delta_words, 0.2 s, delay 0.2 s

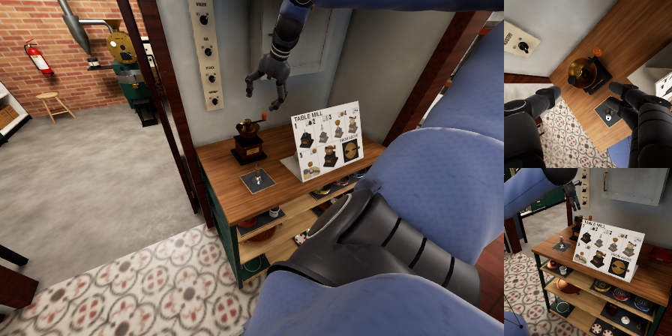R 44 241 715, -23 89 39, 90 34 -27, 82, tips 0 -59 177, 15 46 178, -15 46 178. Base. Head -46 40. Camera 577, 0 65 76, 100 0 0

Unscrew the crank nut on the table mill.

R left 19 down 16 away 29 tipnear 11 cw 21 tipleft 3 close 28t500518500i500488500m500488500 B500500500
